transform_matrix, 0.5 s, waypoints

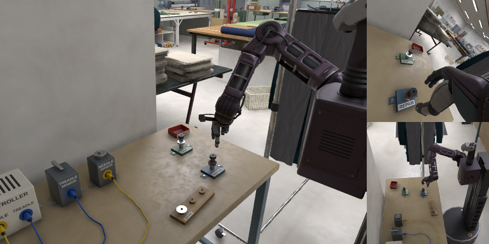R 441 -62 159, 0 1 -100, 63 -78 0, 44, tips 13 11 104, 20 68 105, 5 68 105, -9 34 55, -18 33 50. Base. Camera -28 716 667, 56 -70 -44, -77 -63 2
matrix: 0.776 0.630 0.001 0.441 0.630 -0.776 0.007 -0.062 0.005 -0.004 -1.000 0.159; gripper: 0.044; thumb: 0.013 0.011 0.104; index: 0.020 0.068 0.105; middle: 0.005 0.068 0.105; ring: -0.009 0.034 0.055; little: -0.018 0.033 0.050
base: 0.000 0.000 0.000

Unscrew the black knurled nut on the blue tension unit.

matrix: 0.776 0.630 0.002 0.441 0.630 -0.776 0.004 -0.059 0.003 -0.002 -1.000 0.160; thumb: 0.013 0.011 0.105; index: 0.020 0.069 0.105; middle: 0.005 0.067 0.105; little: -0.017 0.033 0.050
base: 0.010 -0.025 -0.014
